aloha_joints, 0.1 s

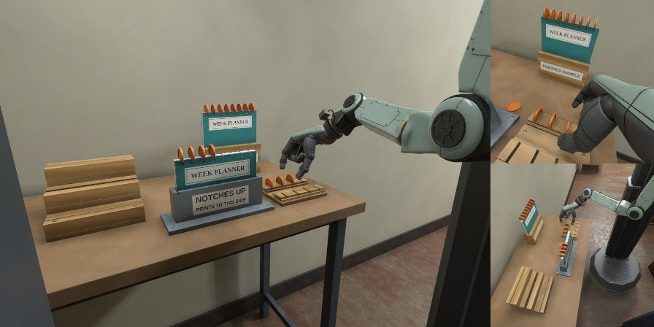R joints 111 4 93 37 -66 -18, 44 -522 867, 43 -8 -90, -2 -100 7, 44, tips 19 12 148, 19 99 150, 8 52 89, -13 48 79. Torso joints 740. Base. Camera 556 127 1112, -45 -85 -27, -88 47 -1
[1.943, 0.073, 1.621, 0.642, -1.150, -0.322, 0.38, 0.019, 0.012, 0.148, 0.019, 0.099, 0.150, 0.008, 0.052, 0.089, -0.013, 0.048, 0.079, 0.740, 0.000, 0.000, 0.000]

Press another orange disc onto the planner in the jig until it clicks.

[1.941, 0.070, 1.621, 0.637, -1.145, -0.321, 0.38, 0.019, 0.013, 0.148, 0.019, 0.099, 0.150, 0.007, 0.052, 0.088, -0.013, 0.048, 0.079, 0.740, 0.000, 0.000, 0.000]
